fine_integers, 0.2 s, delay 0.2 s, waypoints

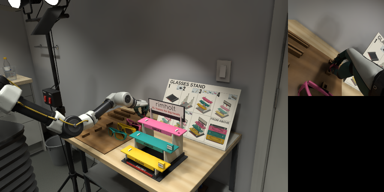R 644 -522 59, 29 -11 -95, 89 -32 31, 8, tips 15 35 124, 23 58 126, 6 58 125, -10 42 56, -22 42 51. Base. Camera -468 -1017 582, 87 38 -31, 38 -92 -5
64357,-52222,5895,23445,16531,2622,787,1508,3516,12428,2347,5785,12558,571,5822,12464,-1012,4206,5634,-2184,4164,5133,0,0,0

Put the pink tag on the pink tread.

64453,-52588,15271,23444,16541,2624,0,1701,5001,11970,2206,5027,12255,548,5254,12212,-1057,4157,5685,-2119,4076,5200,36,31,3
